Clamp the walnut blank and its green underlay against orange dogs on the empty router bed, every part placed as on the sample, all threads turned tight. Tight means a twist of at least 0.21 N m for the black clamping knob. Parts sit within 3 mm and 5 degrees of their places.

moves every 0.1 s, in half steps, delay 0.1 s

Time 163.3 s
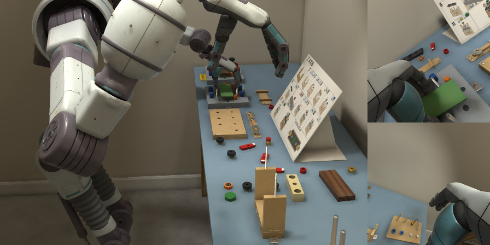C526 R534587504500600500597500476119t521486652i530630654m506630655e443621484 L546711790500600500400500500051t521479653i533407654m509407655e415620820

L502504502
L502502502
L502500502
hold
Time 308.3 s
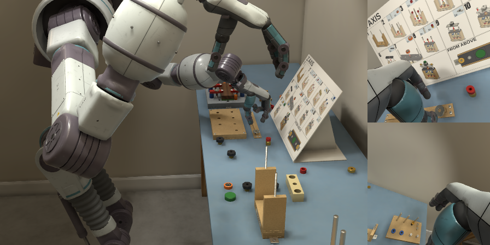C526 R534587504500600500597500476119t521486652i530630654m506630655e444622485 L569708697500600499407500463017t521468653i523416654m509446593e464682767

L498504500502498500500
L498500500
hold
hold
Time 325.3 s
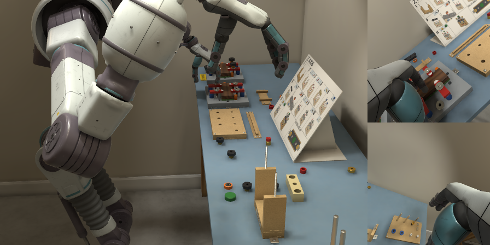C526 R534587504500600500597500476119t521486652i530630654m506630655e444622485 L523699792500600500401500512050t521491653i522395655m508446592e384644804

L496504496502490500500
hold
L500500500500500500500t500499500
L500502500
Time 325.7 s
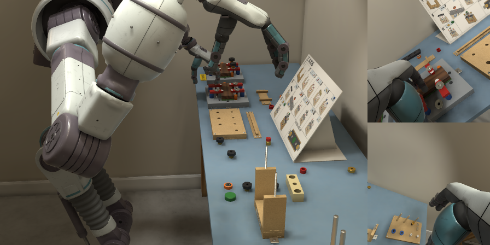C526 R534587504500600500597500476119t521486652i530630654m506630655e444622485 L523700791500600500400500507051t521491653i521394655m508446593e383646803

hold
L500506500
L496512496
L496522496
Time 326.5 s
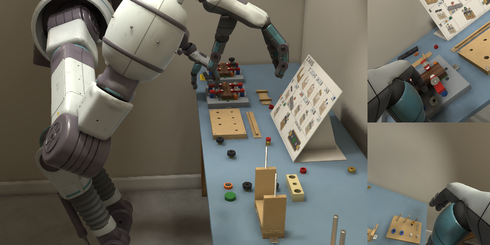C526 R534587504500600500597500476119t521486652i530630654m506630655e444622485 L522708791500600500400500507050t521490653i521394655m508446593e383648801

L500516500
L500510500
hold
L500502500
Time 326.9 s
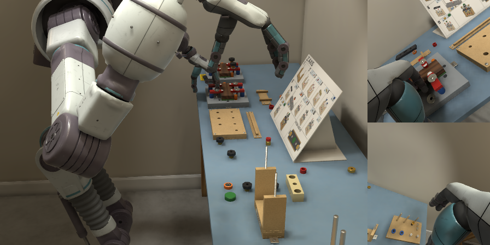C526 R534587504500600500597500476119t521486652i530630654m506630655e444622485 L522710791500600500400500507050t521490653i521394655m508446593e383649801

hold
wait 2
L500504500
L500506500
L500508500
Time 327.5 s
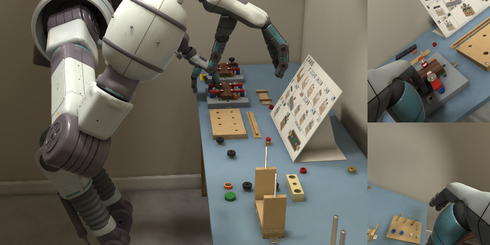C526 R534587504500600500597500476119t521486652i530630654m506630655e444622485 L522711791500600500400500507050t521490653i521394655m508446593e383649801

L500508500
L500508500
hold
L500500500
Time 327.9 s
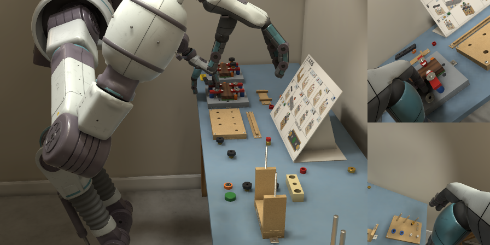C526 R534587504500600500597500476119t521486652i530630654m506630655e444622485 L522712791500600500400500507050t521490653i521394654m508446593e383650800

hold
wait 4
L498500500
hold
L494500499
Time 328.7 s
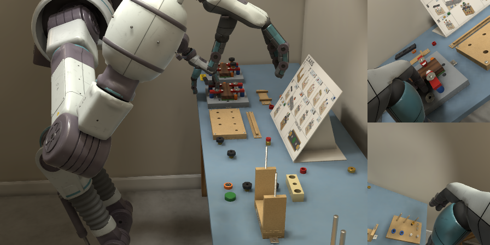C526 R534587504500600500597500476119t521486652i530630654m506630655e444622485 L522712791500600500400500507050t521490653i521394655m508446593e383650800

L494500499
L492500499
L492500499
L490500501
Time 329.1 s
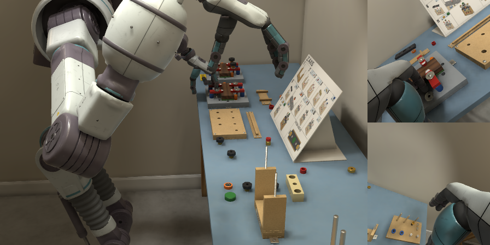C526 R534587504500600500597500476119t521486652i530630654m506630655e444622485 L521712791500600500400500507050t521490653i521394655m508446593e381650800

L490500501
L490502499
L490502499
L492500499
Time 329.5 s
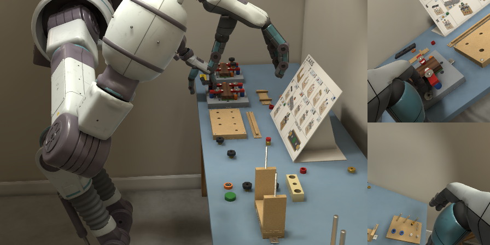C526 R534587504500600500597500476119t521486652i530630654m506630655e444622485 L519712791500600500400500507051t521490653i521393654m508446593e379649799

L494500499
hold
hold
hold
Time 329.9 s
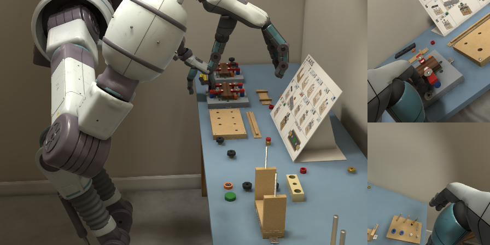C526 R534587504500600500597500476119t521486652i530630654m506630655e444622485 L518712791500600500400500507051t521490653i521393655m508446593e379649799

Li500501500
L498500500
L494500501
L494500501
L494500499
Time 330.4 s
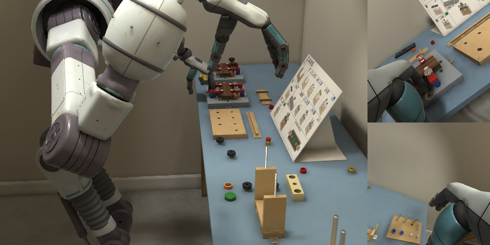C526 R534587504500600500597500476119t521486652i530630654m506630655e444622485 L517712791500600500400500507050t521490653i521394654m508446593e378649799

hold
hold
hold
hold
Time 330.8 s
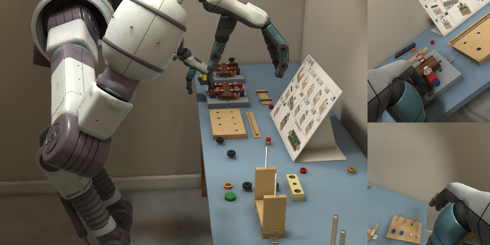C526 R534587504500600500597500476119t521486652i530630654m506630655e444622485 L517712791500600500400500507050t521490653i521394654m508446593e377649798

L502498500t500498499i500504496
L502494500t500495495i501507491
L502488500t501492488i502509486
L500484500502502498500t503490482i503508485
L502482500t502492485i502509490
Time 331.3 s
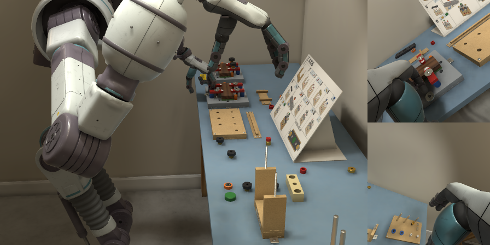C526 R534587504500600500597500476119t521486652i530630654m506630655e444622485 L517710791500600500400500507037t522482645i523405642m508446593e378648799

L502482500t501492492i502509496
L504486500i501503499
L506490501500500498500t500497499i500504500
L508494499502502496500i500502500
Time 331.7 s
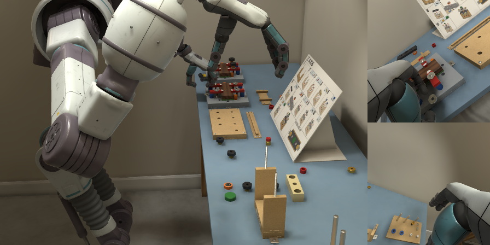C526 R534587504500600500597500476119t521486652i530630654m506630655e444622485 L518707791501600501400501508023t524473634i525413635m508446593e378648799

L508498499502502496500t500499500
L510502499502502496500t500496500
L512506499502502496500t500498500i500502500m500500499
L514508499503504494500i500501500m501500500
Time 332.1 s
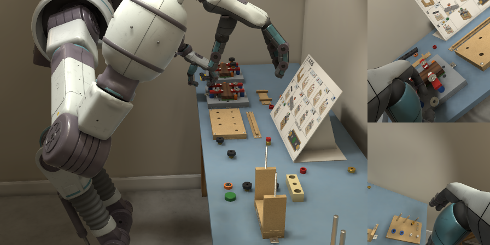C526 R534587504500600500597500476119t521486652i530630654m506630655e444622485 L520707791504600502400503509020t524470633i525415635m508446593e379649799

L514510499505504494500m500500501
L514510499505502494500t500499500i500499500m500500501
L512508499503502494500
L510504499502502496500t500499500
